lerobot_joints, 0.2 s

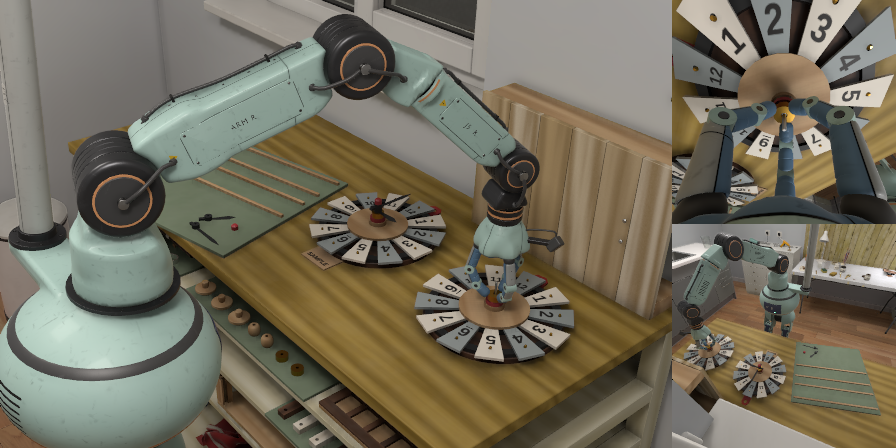R joints 19 58 72 2 46 155, 580 -202 63, 0 0 -100, -100 -8 0, 21, tips 0 -19 145, 17 5 145, -14 12 145. Torso joints 317. Base. Camera -432 -1060 974, 52 68 -51, 79 -61 0
{"j1.pos": 18.9, "j2.pos": 57.7, "j3.pos": 72.4, "j4.pos": 1.9, "j5.pos": 45.8, "j6.pos": 155.2, "grip.pos": 14, "thumb_x.pos": 0.0, "thumb_y.pos": -18.9, "thumb_z.pos": 145.0, "index_x.pos": 17.0, "index_y.pos": 5.1, "index_z.pos": 144.5, "middle_x.pos": -14.1, "middle_y.pos": 11.6, "middle_z.pos": 145.1, "t1.pos": 317.4, "forward.pos": 0.0, "left.pos": 0.0, "turn_left.pos": 0.0}

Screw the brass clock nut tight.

{"j1.pos": 18.9, "j2.pos": 54.8, "j3.pos": 73.4, "j4.pos": 1.9, "j5.pos": 47.6, "j6.pos": 155.2, "grip.pos": 29, "thumb_x.pos": 0.0, "thumb_y.pos": -28.3, "thumb_z.pos": 146.3, "index_x.pos": 25.0, "index_y.pos": 16.0, "index_z.pos": 147.5, "middle_x.pos": -27.1, "middle_y.pos": 13.6, "middle_z.pos": 147.1, "t1.pos": 317.7, "forward.pos": 0.0, "left.pos": 0.1, "turn_left.pos": 0.0}
